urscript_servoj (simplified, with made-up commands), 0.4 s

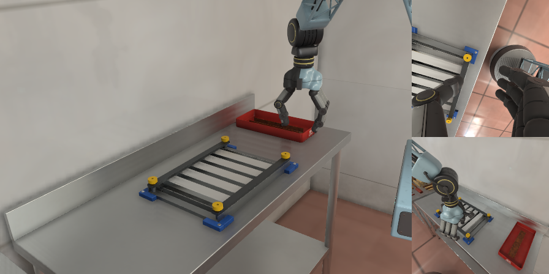R joints -39 22 -70 131 29 46 124, 479 -170 193, 0 0 -100, -99 -10 0, 75, tips 0 -50 176, 30 48 178, 0 48 178, -30 48 178. Torso joints 468. Camera 169 1003 665, 45 -80 -40, -88 -47 -5
servoj([-0.6746, 0.3772, -1.2149, 2.2780, 0.5018, 0.7954, 2.1578])
rq_move(130)
set_thumb([0.000, -0.050, 0.176])
set_index([0.030, 0.048, 0.178])
set_middle([0.000, 0.048, 0.178])
set_ring([-0.030, 0.048, 0.178])
set_torso([0.468])

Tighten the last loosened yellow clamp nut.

halt
